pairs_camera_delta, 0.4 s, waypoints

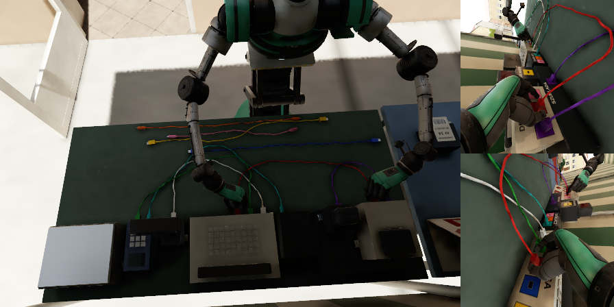R 28 215 1049, 11 86 50, 99 -11 -3, 18, tips 15 24 124, 15 70 126, 7 43 72, -10 41 63, -22 40 57. L 523 158 970, 0 87 50, 100 -2 4, 17, tips 15 -25 124, 15 -71 125, 6 -44 72, -10 -41 64, -21 -39 58. Base. Camera 1099, -2 -37 -93

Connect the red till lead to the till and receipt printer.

R: position x=-2 y=-37 z=-12 rotation rx=+0.1 ry=+0.6 rz=+1.4 grip=-1 thumb thumb_x=+0 thumb_y=+0 thumb_z=+0 index index_x=+0 index_y=+0 index_z=+0 middle middle_x=+0 middle_y=+0 middle_z=+2 ring ring_x=+0 ring_y=+0 ring_z=+2 little little_x=+0 little_y=+0 little_z=+1 | L: position x=-2 y=-37 z=-11 rotation rx=+0.0 ry=-0.6 rz=-1.5 grip=+2 thumb thumb_x=+1 thumb_y=+2 thumb_z=+0 index index_x=+0 index_y=+1 index_z=+0 middle middle_x=+0 middle_y=+0 middle_z=+2 ring ring_x=+0 ring_y=+1 ring_z=+2 little little_x=+0 little_y=+0 little_z=+1 | base forward=+0 left=+0 turn_left=+0.0
